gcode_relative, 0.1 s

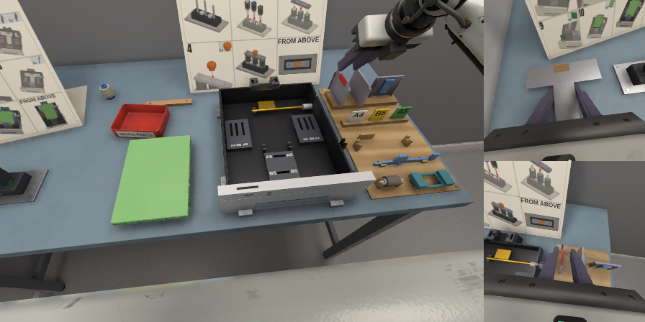R 630 -337 122, 57 1 -82, 1 -100 0, 30. L 395 767 12, 57 1 -82, 1 -100 0, 53. Base. Head -6 56. Camera 141 -7 443, 56 -5 -83, -10 -100 0

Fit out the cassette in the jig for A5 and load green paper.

T1 G91 G1 X0.0 Y-0.4 Z-1.2
T2 G91 G1 X0.0 Y0.0 Z0.0 A0.0 B0.0 C0.0 S43.6
